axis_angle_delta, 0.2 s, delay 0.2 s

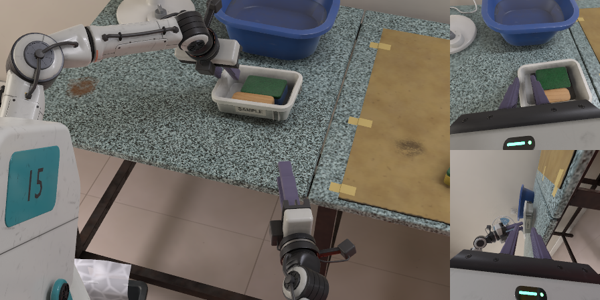R 590 248 54, 39 92 0, 0 0 -100, 32. L 630 570 67, 49 35 -80, 70 -71 12, 31. Camera 79 -492 1004, 33 63 -70, 89 -46 0

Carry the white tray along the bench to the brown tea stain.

right position: 0.1 0.1 -0.2; rotation: -0.49 0.87 -0.04 0.2
left position: 0.0 0.1 -3.8; rotation: -0.52 0.85 0.09 1.1; gripper: 3.1
